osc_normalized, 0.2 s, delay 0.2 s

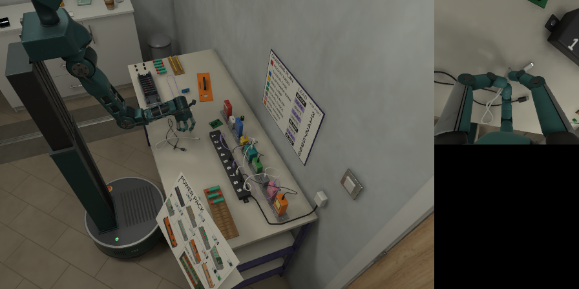R 471 -14 50, 15 -9 -99, 0 -100 9, 3, tips 0 -8 136, 11 6 154, -7 4 137. Base. Camera 221 -1145 1298, 22 60 -77, 94 -34 1

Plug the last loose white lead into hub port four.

[-0.010, -0.002, 0.015, 0.008, -0.018, 0.000, 1.00, 0.000, 0.000, 0.000, 0.000, 0.000, 0.000, 0.000, 0.000, 0.000, 0.000, 0.000, 0.000]
